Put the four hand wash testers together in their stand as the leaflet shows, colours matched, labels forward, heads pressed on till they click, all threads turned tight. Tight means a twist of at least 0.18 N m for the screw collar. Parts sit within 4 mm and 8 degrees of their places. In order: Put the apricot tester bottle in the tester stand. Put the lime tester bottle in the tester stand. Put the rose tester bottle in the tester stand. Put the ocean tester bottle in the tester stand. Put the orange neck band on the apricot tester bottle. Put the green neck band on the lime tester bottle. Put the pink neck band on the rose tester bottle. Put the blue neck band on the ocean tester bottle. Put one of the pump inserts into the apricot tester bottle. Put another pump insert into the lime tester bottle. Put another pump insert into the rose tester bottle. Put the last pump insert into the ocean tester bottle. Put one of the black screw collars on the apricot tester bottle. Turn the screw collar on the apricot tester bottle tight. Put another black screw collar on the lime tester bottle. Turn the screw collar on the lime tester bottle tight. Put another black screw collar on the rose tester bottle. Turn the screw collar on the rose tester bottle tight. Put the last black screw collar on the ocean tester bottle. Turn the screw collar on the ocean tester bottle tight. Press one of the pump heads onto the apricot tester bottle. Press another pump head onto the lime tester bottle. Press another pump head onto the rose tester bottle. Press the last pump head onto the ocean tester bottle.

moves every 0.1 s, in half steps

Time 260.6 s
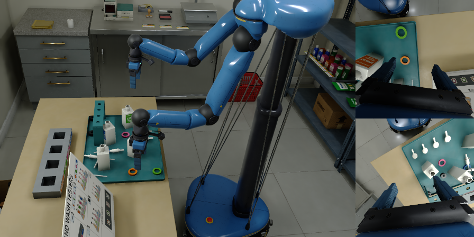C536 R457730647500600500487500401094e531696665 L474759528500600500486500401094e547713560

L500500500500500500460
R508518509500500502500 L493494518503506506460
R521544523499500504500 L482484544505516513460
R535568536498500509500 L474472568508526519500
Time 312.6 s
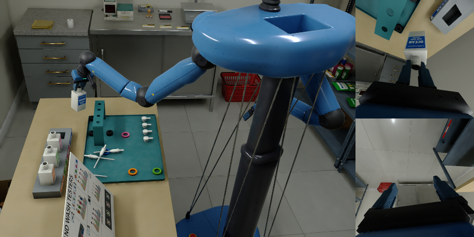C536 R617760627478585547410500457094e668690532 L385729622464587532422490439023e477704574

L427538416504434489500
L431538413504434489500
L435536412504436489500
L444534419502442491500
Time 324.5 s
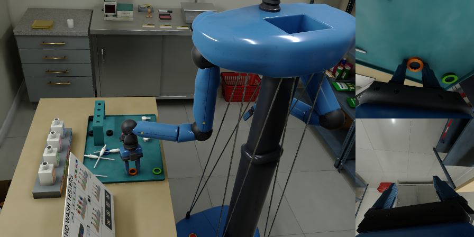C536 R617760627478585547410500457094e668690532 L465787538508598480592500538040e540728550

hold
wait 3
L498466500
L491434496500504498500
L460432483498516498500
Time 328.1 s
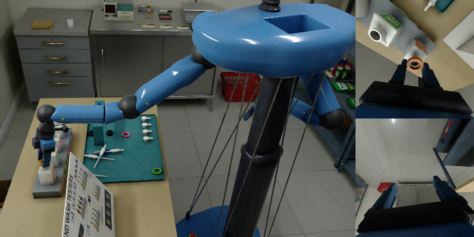C536 R617760627478585547410500457094e668690532 L375753511483598488560500420040e463693535

L502510500
L500508500
L500508500
L500508500
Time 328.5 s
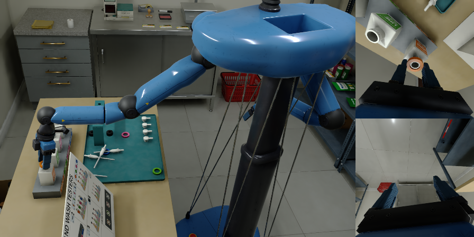C536 R617759627478585547410500457094e668690532 L375754511483598488560500420040e463692535

L502510500
L500510500
L500510500
L500508500
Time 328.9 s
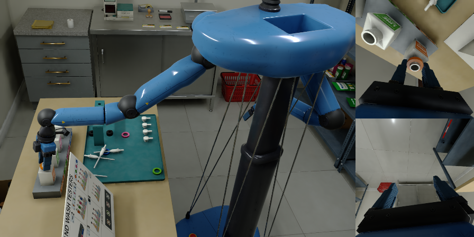C536 R617760627478585547410500457094e668690532 L375757511483598488560500420040e463692535

L500510500
L500510500
L500508500
L500506500
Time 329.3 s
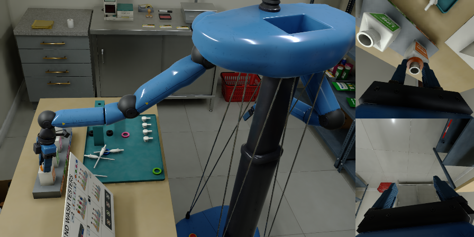C536 R617759627478585547410500457094e668690532 L375759511483598488560500420040e463692535

hold
L500504502
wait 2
L500500500
hold
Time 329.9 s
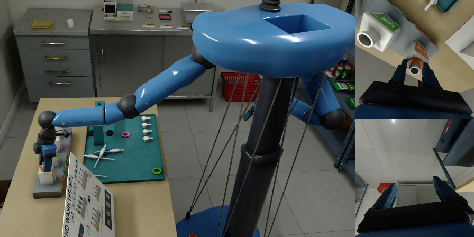C536 R617760627478585547410500457094e668690532 L376759511483598487560500420040e463692535

hold
hold
L500500500500500500513
hold
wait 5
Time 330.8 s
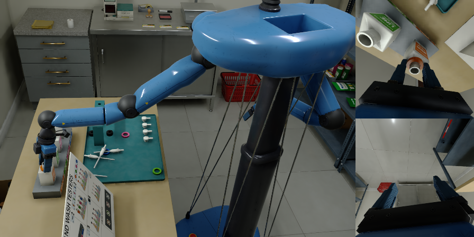C536 R617760627478585547410500457094e668690532 L376759511483598487560500420043e463692535

hold
hold
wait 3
L501470504498502500508
L505444515498508498500
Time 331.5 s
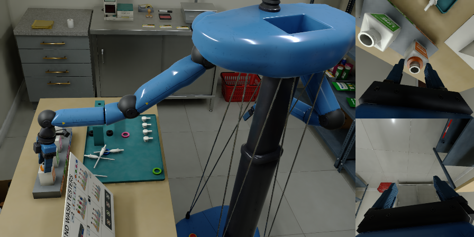C536 R617759627478585547410500457094e668690532 L375757511483598487559500420053e463693535

L518454554493522495500
L531476590488536490500
L543490608485544486500
L552494612485546486500
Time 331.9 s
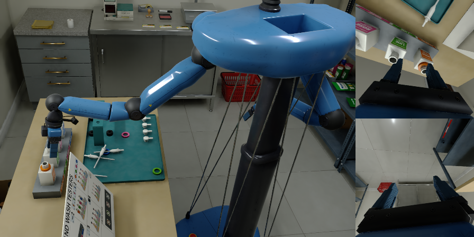C536 R617759627478585547410500457094e668690532 L382749528485598483538490408061e469701544

L561496607486546488500
L567494599486546488500
L577494596484548489500
L580494591484548491500
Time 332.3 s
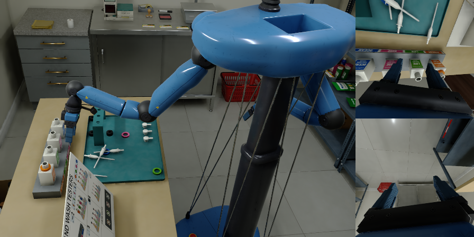C536 R617759627478585547410500457094e668690532 L396748550486596477502477403061e482712556

L585494586482548491500
L590492581480550493500
L595492574479554496500
L600492567479556496500
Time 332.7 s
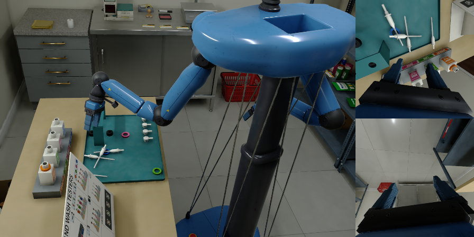C536 R617760627478585547410500457094e668690532 L413746566480594471470466411061e499720562

L604492556477556496500
L610494543477556496500
L615498529475556495500
L617500517472558491500
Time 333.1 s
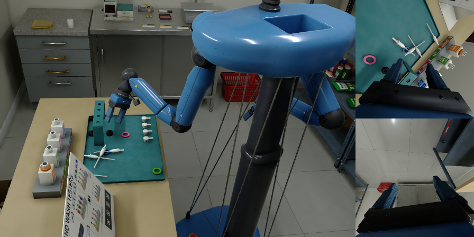C536 R617760627478585547410500457094e668690532 L440744578467588465433452444061e520727559

L616502503470560489500
L614504489470560489500
L607504476467558488500
L601504465465558486500
